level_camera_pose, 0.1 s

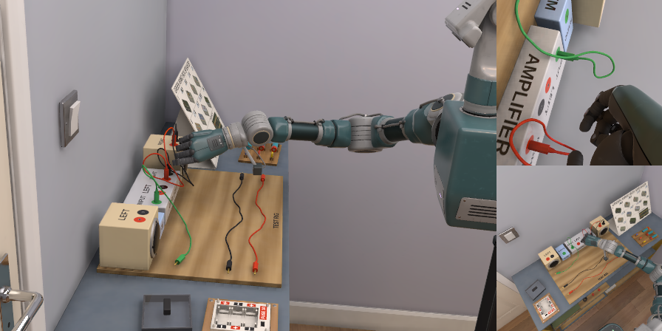R -140 652 1581, -77 48 42, -52 -10 -85, 13, tips 18 27 106, 18 67 108, 6 44 74, -10 40 66, -21 39 59. Base. Camera 776, 2 38 92, 100 -6 0
R465663645423548542448490415013t500500500i500500500m500500500r500500500l500500500 B500500500

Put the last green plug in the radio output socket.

R472660640430558542439482422013
